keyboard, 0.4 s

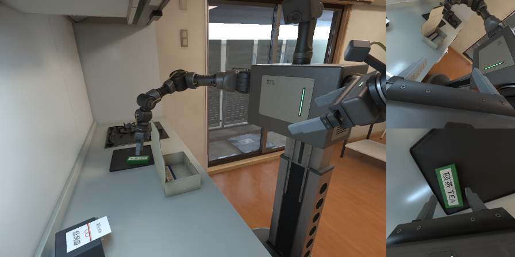R -323 488 976, -20 97 -15, -4 14 99, 68. L 250 120 397, -38 50 78, 74 -33 58, 110. Base. Camera 557, -1 35 94, 100 3 0

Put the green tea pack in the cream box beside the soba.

R> a7 f35 s6 x3
